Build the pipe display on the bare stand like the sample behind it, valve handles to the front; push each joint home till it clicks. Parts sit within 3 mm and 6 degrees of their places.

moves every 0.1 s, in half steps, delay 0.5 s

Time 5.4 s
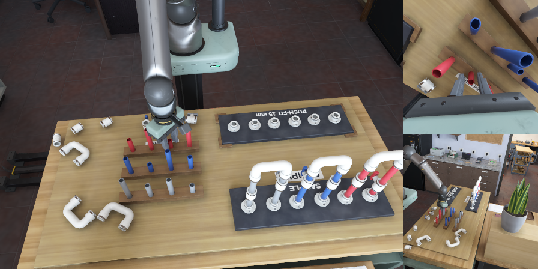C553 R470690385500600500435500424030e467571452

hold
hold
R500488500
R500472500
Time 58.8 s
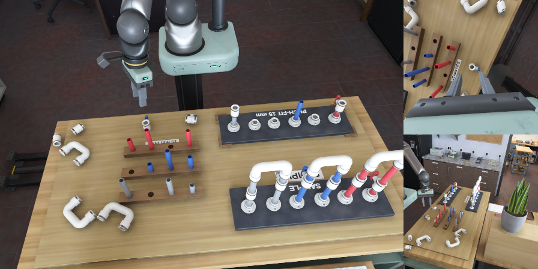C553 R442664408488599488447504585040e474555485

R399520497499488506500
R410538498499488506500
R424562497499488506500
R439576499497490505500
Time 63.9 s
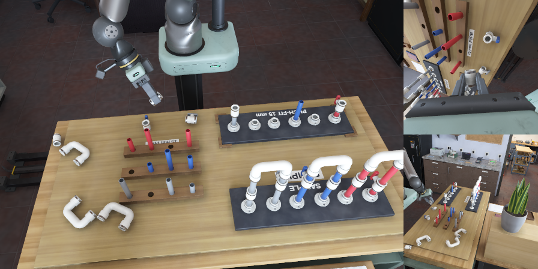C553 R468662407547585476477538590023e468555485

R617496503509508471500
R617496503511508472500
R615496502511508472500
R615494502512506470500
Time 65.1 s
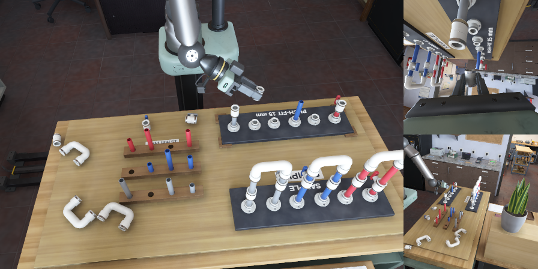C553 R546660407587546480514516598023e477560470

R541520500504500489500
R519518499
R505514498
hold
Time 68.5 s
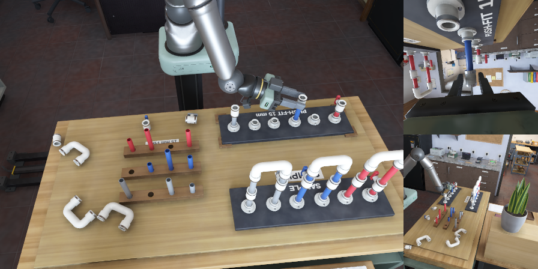C553 R574670408595525482518500598035e484576446

R461462497500500509495
R445468493499500518500
R434482487500498525500
R426494480501496532500
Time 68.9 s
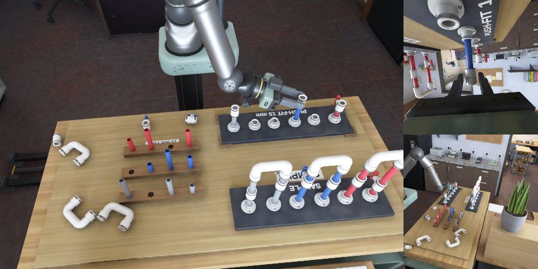C553 R572667408595525483518500598035e483574448

R424504477501496535500
R422508476500496537500
R421510477500496537500
R419508476499496538500
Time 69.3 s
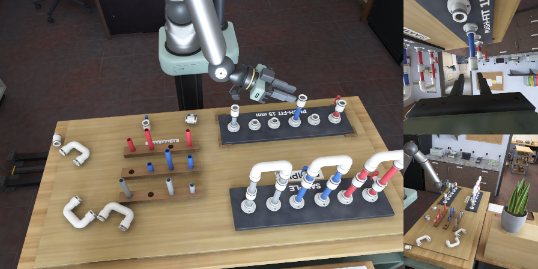C553 R561661406591537483517502598030e479565460

R419508476499496538500
R419508476500494537500
R417508477502494538500
R417506477502494538500
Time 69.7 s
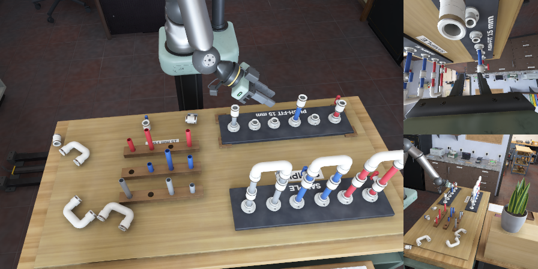C553 R544662402579560486514506599030e478561468

R418506478502494538500
R418506478504494539500
R418506478505494537500
R418504478503492536500
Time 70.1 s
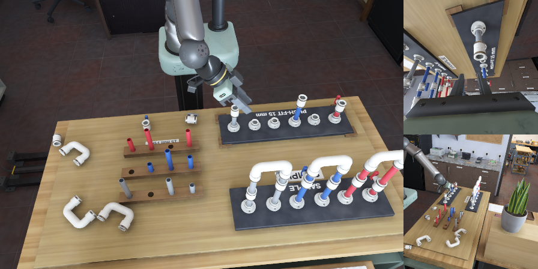C553 R525664396559580489508508599030e478559472

R417504477503492536500
R422508480505494537500
R428514481504494534500
R445520484503494527500
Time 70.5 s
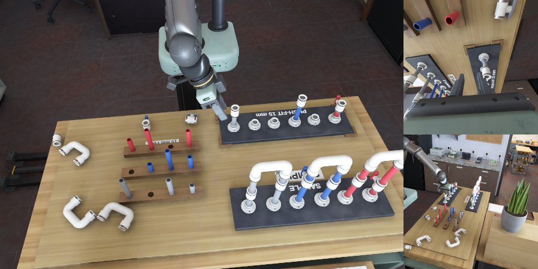C553 R507665392535593494501506600030e480560471

R460524490503496520500
R478522495500498512500
R494516499
R499508502501500503500
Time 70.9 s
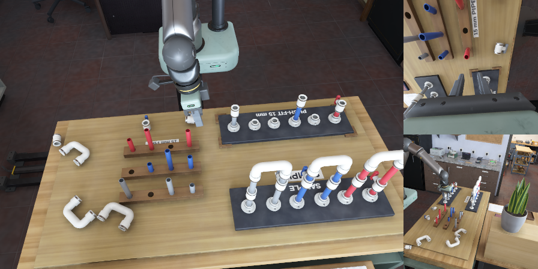C553 R490666387510599498495503600030e482562466

hold
hold
hold
hold
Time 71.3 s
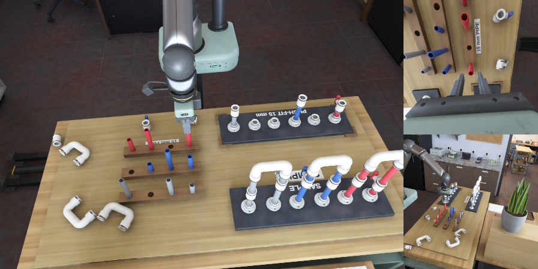C553 R484671386500600499493501600030e484564463

R501510498
R501520498501498498500
R501532498
R500538500
R502532501
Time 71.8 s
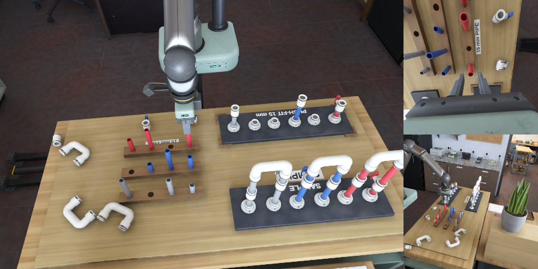C553 R484671386499600500493500600030e484564463

R500522500
R500510500
hold
hold
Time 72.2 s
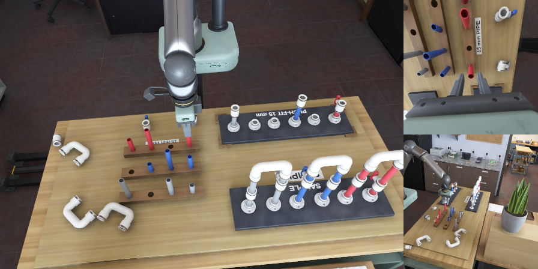C553 R484676386500600500492500600030e484566459

R500500500500500500470
hold
hold
hold
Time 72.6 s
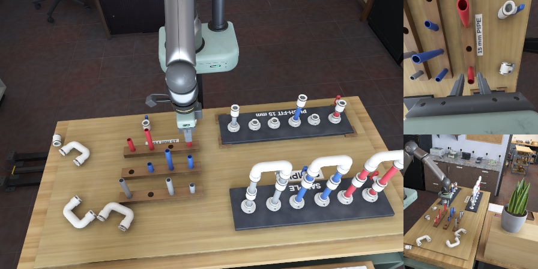C553 R485680386500600500492500600030e484567458

hold
hold
R500486500
R500468500
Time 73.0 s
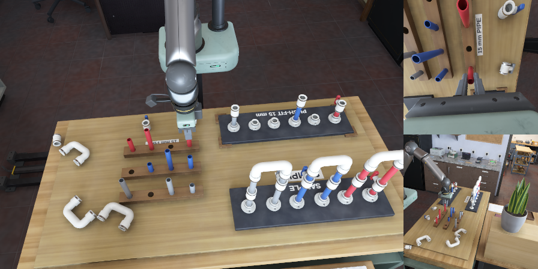C553 R485680386500600500492500600013e484567458

R504444500
R514430499
R540436497500498500500
R566458493500494500500
R590480490500492500500
R606494490500494500500
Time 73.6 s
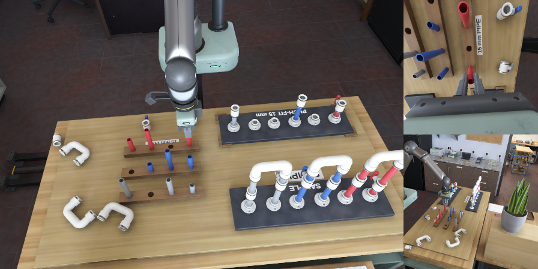C553 R485675386500600500492500600013e484565461

R613500489500494500500
R612502491500492500500
R610502490500492500500
R611502493500492500500
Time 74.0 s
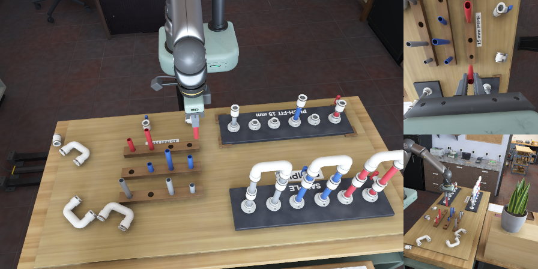C553 R495663385500600500489500599013e488563464

R610502503498492499500
R606500519499492497500
R601500537501492498500
R598500547500492500500
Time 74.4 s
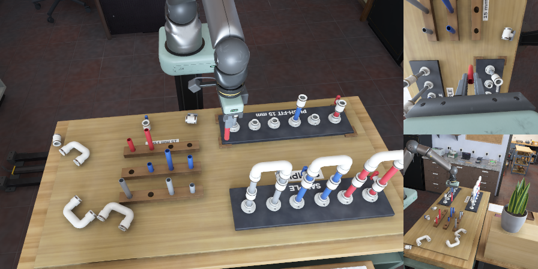C553 R520663382500600500484500599013e497567460

R597502556500492500500
R596500557500492500500
R595500556500492500500
R596500557501492498500
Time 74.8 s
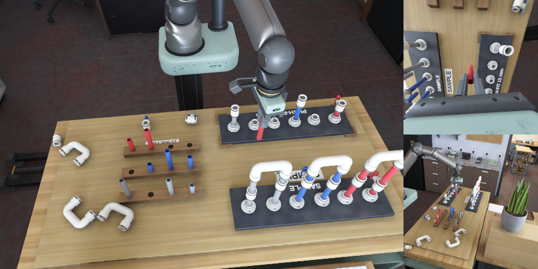C553 R543663384500600500478500598013e506571459

R591504554501494498500
R584508551500494500500
R564516537e529516502
R541524525498496499500
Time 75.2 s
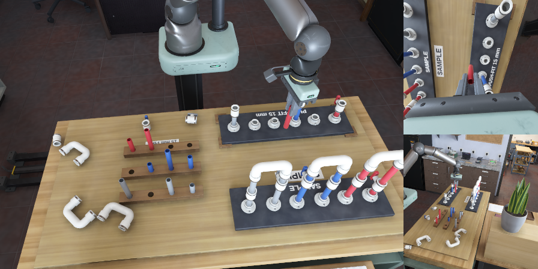C553 R565664396500600500472500596013e515572463

R518522510
R507516504
R500510500
hold
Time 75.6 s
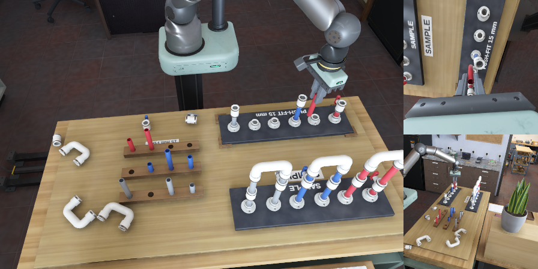C553 R584665407500600500467500595013e523576465

hold
hold
hold
R500504500
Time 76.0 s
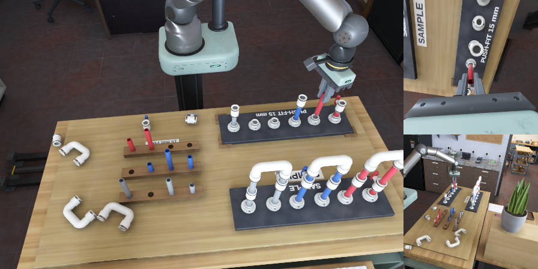C553 R588669409500600500466501594013e525577465

R500510500502500501500
R500516500
R500520500
R500528500
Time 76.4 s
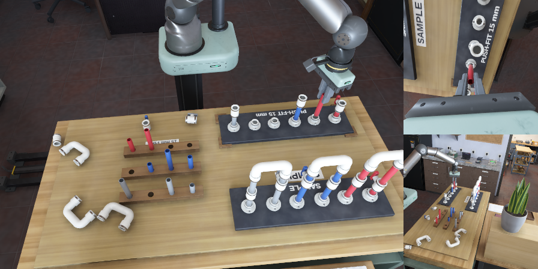C553 R588669409501600500466501594013e525577465

R500534500
R500534500
R500534500
R500536500
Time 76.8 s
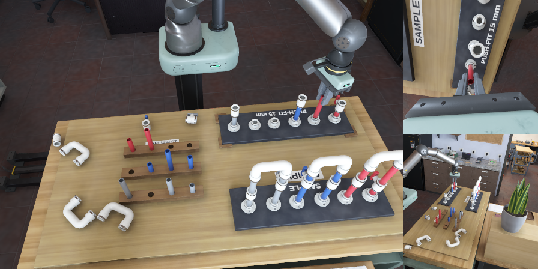C553 R588673409500600500466500594013e525578464

hold
hold
R500516500
R500498500
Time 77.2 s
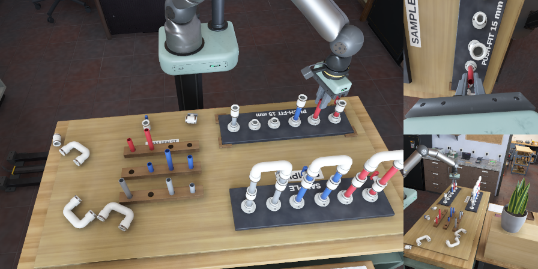C553 R588676409500600500466500594013e527579463

R498494499
hold
hold
R500494500500500500512
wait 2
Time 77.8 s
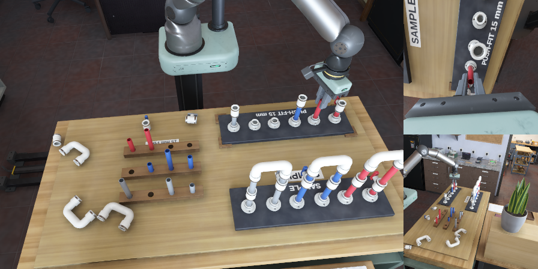C553 R588676409500600500466500594013e526579463

hold
R500494500
R500482500
R496464500
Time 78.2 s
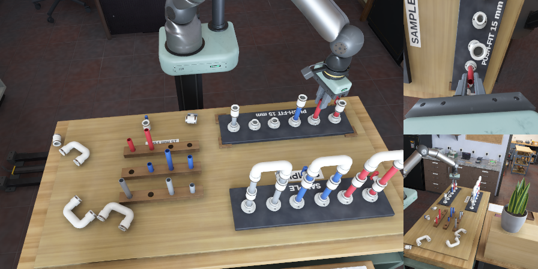C553 R588675409501600500466500594025e526578463

R487446499497498501500
R469436499497492501508
R446442498496488500500
R423460494496484500500
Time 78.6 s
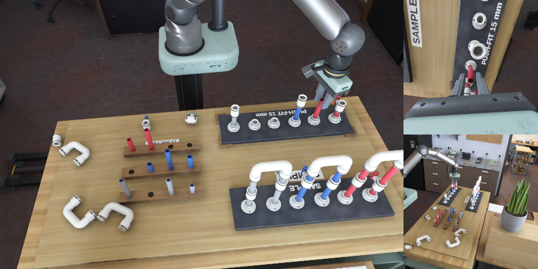C553 R588673409500600500466500594025e526578464

R406480496494480499500
R395494495494480499500
R391498495494480499500
R390498492493480501500
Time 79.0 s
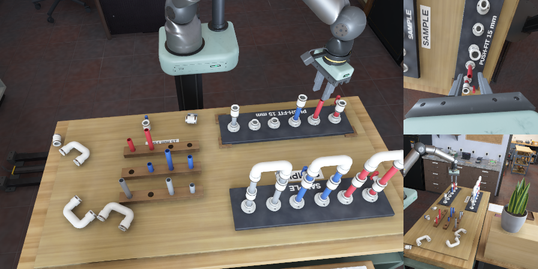C553 R581661409500600498461502592033e519571468

R389500494493480501500
R391500495493480501500
R389500494493480501500
R389500494495480502500
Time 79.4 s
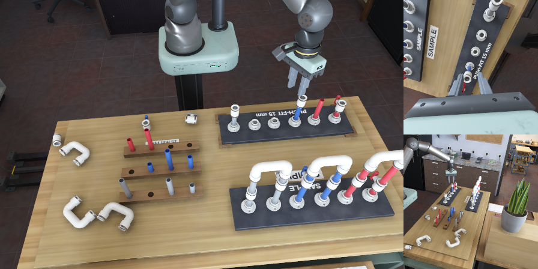C553 R559658408502600493448507585033e504562475

R389500494495480502500
R392500493492480502500
R391500495492480502500
R389500494492480502500
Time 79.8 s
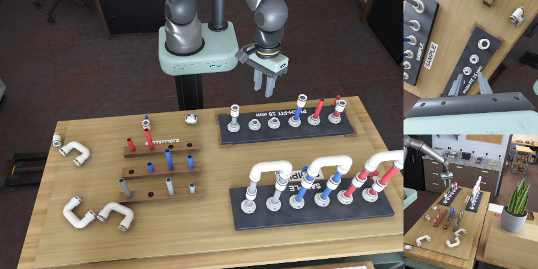C553 R535658407504599488435512575033e492556483

R389498494492480502500
R391498495492480502500
R391500495494480503500
R390500492494480503500
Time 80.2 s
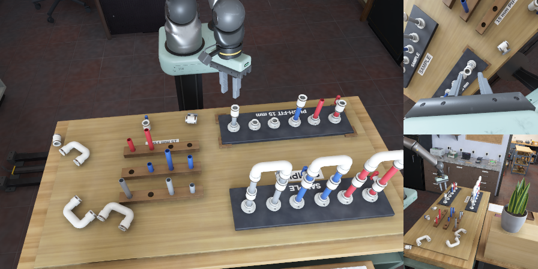C553 R511658406505598483424515564033e484554490

R390500492492480502500
R389500494491480504500
R391500495491480504500
R391500495493480505500
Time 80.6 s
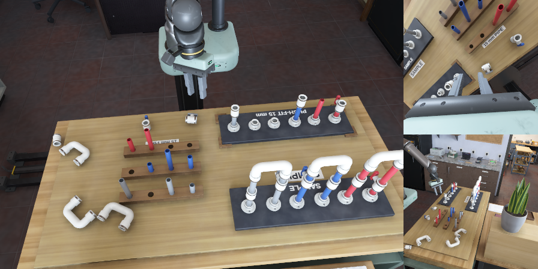C553 R486658405507597478415517551033e479552495

R389500494493480505500
R389500494491480504500
R389500494491480504500
R391500495492480507500
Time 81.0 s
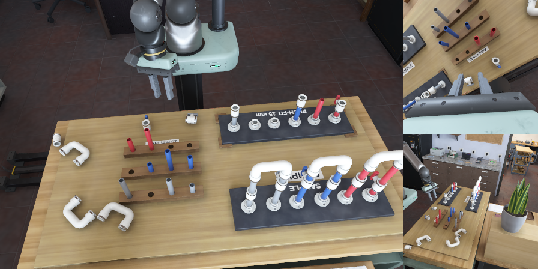C553 R462658404508596473409518536033e475553494

R392500493492480507500
R389498494490480506500
R389498494490480506500
R391500495490482506500
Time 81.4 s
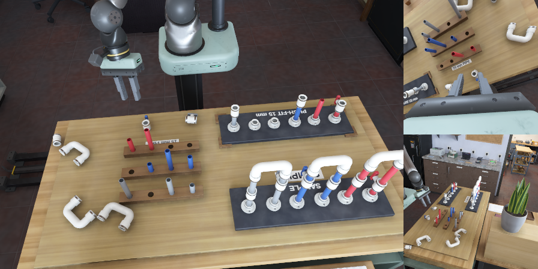C553 R437658404510594468404517521033e470554488

R392502493490482506500
R396512493492482507500
R407526495492482507500
R418546496490482506500
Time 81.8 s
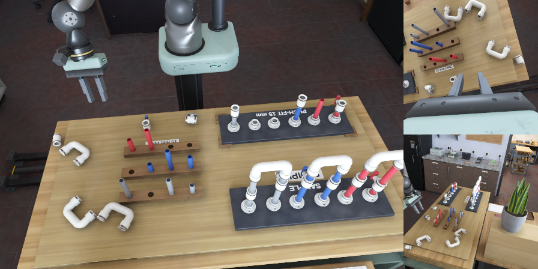C553 R413657403511592463401514505033e461557480

R429568496489482508500
R438584496489482508500
R446588495490482506500
R452584496492486507500
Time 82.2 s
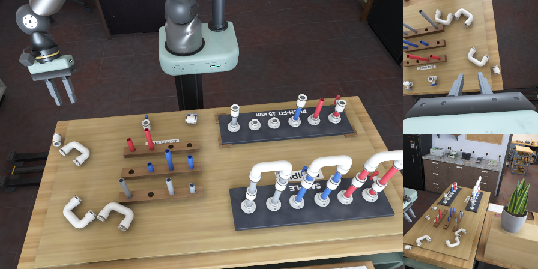C553 R391660402513590459401509490033e448564472

R466570495494490506500
R480552496495494504500
R490532497
R496516498500498500500
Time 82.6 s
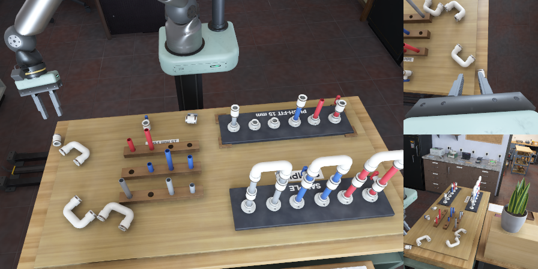C553 R377677401515588454403504476033e432575466

hold
R500500500
hold
hold
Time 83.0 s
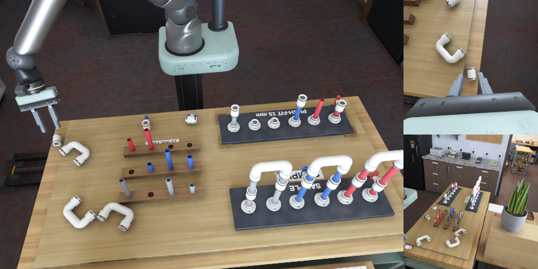C553 R371689400515587452404500471033e424582464

hold
R500510500
R499522497
R499536493500502500500
R502540492
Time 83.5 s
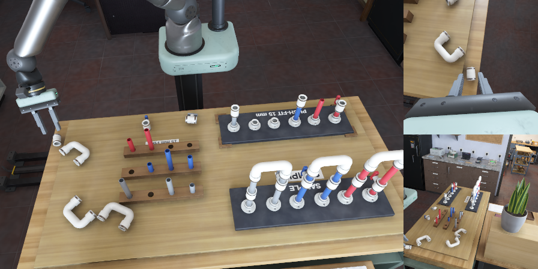C553 R371690400515587452405500470033e424582464

R501534494
R499522497
R501510498
hold
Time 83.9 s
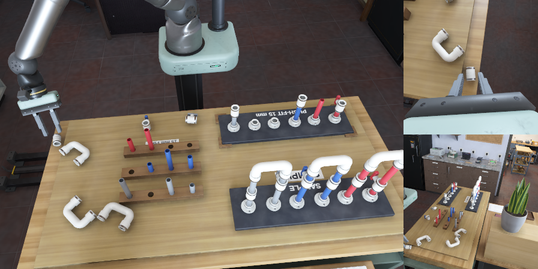C553 R371694399515587452404500470033e422585462

hold
R500502500500500500467
hold
R500500500
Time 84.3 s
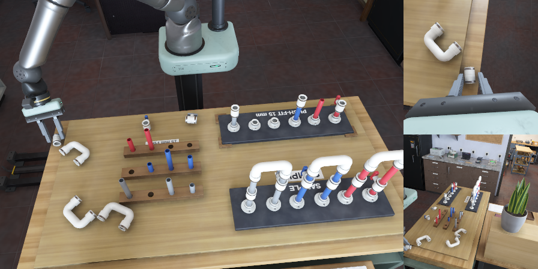C553 R371699398515587452404500471033e420587461

hold
hold
hold
R500488500
R504474500
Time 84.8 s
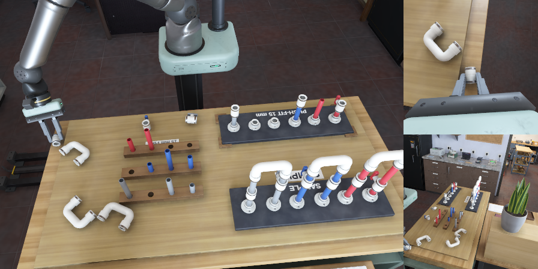C553 R371699398515587452404500471023e420587461

R513452501
R522432501
R536416501
R546408500
R554408502e566444525
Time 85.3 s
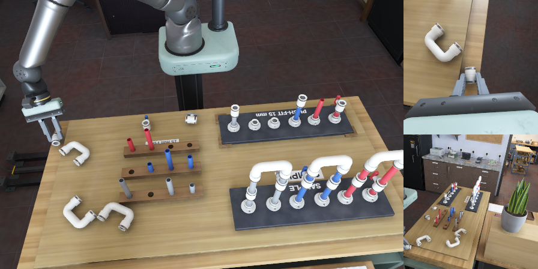C553 R372697398515587452404500471023e421586462

R558412502503500499500
R565424502506502497500
R575440505513504493500
R588464505519504490500
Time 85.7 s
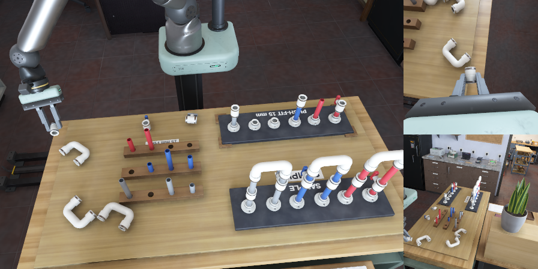C553 R379679398514587452404500471023e431575467

R601482507526506487500
R607496508530508487500
R609500509532508488500
R611502510531510490500
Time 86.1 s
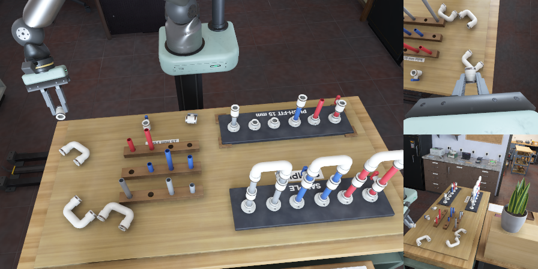C553 R393663399515588456404503473023e446564472

R611502510531510490500
R611500510531510490500
R612500509531510490500
R611500510532510492500
